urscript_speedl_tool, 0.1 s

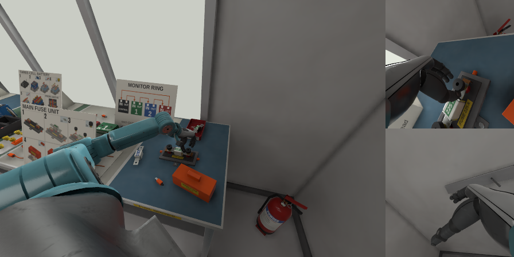R 543 204 37, 36 44 82, 91 1 -40, 96, tips 15 -12 123, 21 106 124, 4 106 125. L -26 505 491, -1 100 -2, -70 -2 -71, 36, tips 17 -23 124, 21 -75 125, 4 -74 125. Base. Head 44 38. Camera 562, 0 61 79, 100 0 0

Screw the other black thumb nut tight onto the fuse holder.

speedl(in_tool([0.000, 0.000, 0.000, 0.00, 0.00, 0.00]), a=5) # right
rq_move(0) # right
set_thumb([0.000, 0.000, 0.000]) # right
set_index([0.000, 0.000, 0.000]) # right
set_middle([0.000, 0.000, 0.000]) # right
speedl(in_tool([0.064, 0.027, 0.009, -0.01, -0.03, -0.52]), a=5) # left
rq_move(214) # left
set_thumb([0.000, 0.000, 0.000]) # left
set_index([0.000, 0.000, 0.000]) # left
set_middle([0.000, 0.000, 0.000]) # left
set_base([0.000, 0.000, 0.00])
set_head([0.00, 0.00])
